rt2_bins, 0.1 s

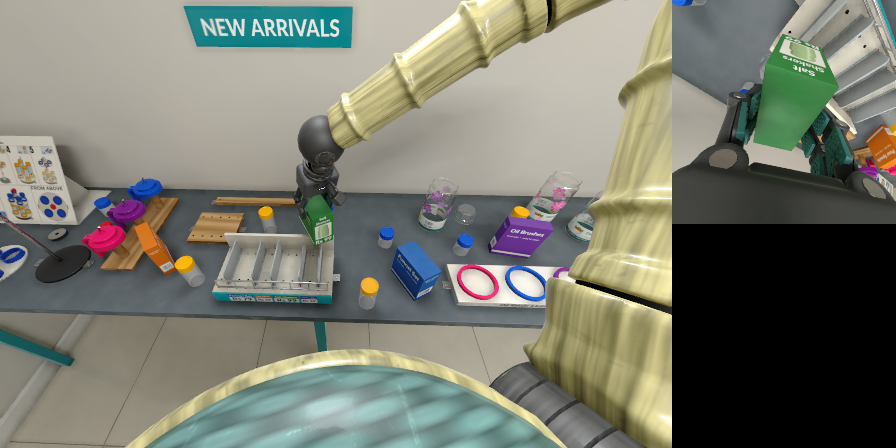R 619 -95 227, 33 6 -94, -18 98 0, 57. Base. Camera 127 -21 681, 66 -18 -73, -26 -96 0

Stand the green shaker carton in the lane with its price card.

0 123 136 129 128 128 114 128 128 128 128
